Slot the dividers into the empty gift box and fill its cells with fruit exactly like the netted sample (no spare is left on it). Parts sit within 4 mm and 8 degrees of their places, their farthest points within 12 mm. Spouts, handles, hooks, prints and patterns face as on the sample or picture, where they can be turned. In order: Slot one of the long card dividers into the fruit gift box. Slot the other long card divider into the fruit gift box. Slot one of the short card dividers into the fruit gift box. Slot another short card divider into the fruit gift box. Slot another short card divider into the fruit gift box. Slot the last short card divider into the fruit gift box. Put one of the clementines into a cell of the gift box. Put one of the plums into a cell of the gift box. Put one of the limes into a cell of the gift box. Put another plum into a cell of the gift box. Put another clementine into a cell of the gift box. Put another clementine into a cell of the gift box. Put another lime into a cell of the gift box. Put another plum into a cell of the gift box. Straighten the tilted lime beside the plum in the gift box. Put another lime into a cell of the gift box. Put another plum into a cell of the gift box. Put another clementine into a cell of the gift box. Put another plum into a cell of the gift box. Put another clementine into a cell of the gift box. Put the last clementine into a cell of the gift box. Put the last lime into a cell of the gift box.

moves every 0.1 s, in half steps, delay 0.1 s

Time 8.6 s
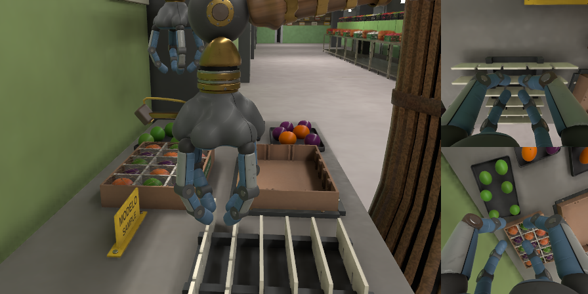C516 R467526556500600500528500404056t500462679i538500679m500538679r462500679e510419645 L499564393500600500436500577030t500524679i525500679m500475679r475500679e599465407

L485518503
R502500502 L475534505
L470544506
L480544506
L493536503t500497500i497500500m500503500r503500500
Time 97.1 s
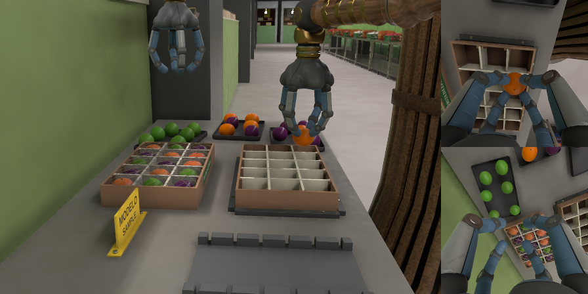C516 R467526557500600500528500404056t500462679i538500679m500538679r462500679e510419645 L553562507500600500572500570036t500527678i527500678m500472678r473500678e603477419

L503500394500510500500e527448428
L502508419498508500500e520462451
L503518454e510482480
L502518482
L501510494
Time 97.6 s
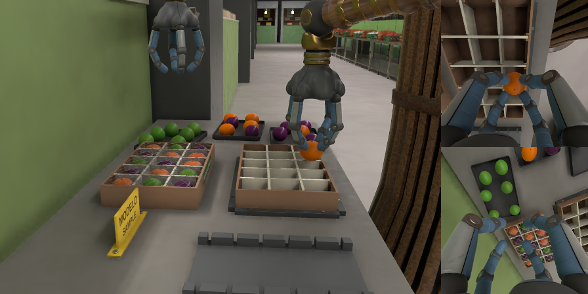C516 R467526557500600500528500404056t500462679i538500679m500538679r462500679e510419645 L554564486500600500577500564036t500527678i527500678m500472678r473500678e610466403

hold
hold
L502500500
L502512502
L502526502
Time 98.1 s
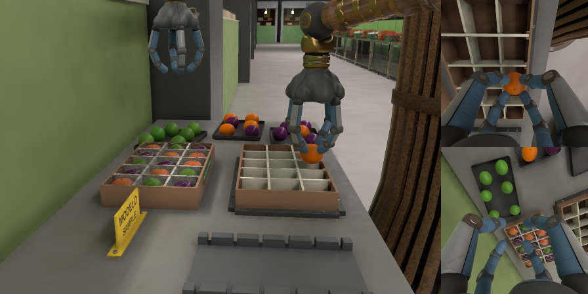C516 R467526557500600500528500404056t500462679i538500679m500538679r462500679e510419645 L553566486500600500576500564036t500527678i527500678m500472678r473500678e610467404

L502532500
L502532500
L502524500
L502512500t500495497i492500496m500506497r508501496
L502504498t500498499i497500499m500502499r503500499
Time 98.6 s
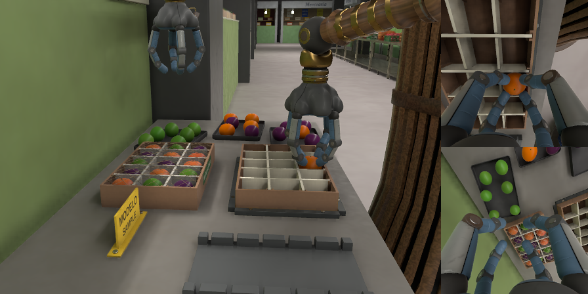C516 R467526557500600500528500404056t500462679i538500679m500538679r462500679e510419645 L553574486500600499577500564036t500527678i527500678m500472678r473500678e611469406

Lt500501500i501500500m500499500r499500500
Lt500501500i501500500m500499500r499500500
Lt500502500i502500500m500498500r498500500
Lt500504500i505500500m500496500r496500500
Lr496500500
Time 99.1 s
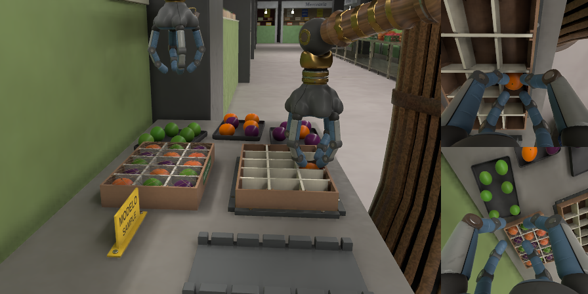C516 R467526557500600500528500404056t500462679i538500679m500538679r462500679e510419645 L553574486500600499576500564039t500529678i529500678m500471678r471500678e611470406

Lt500503501m500497501
Li502500501r498500501
hold
hold
hold
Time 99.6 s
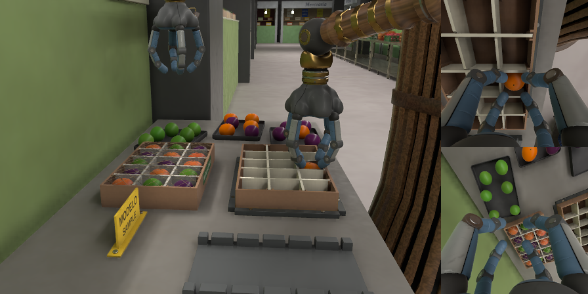C516 R467526557500600500528500404056t500462679i538500679m500538679r462500679e510419645 L553574486500600499576500564047t500533679i533500679m500467679r467500679e611470406

hold
hold
hold
L502484500
L504466503
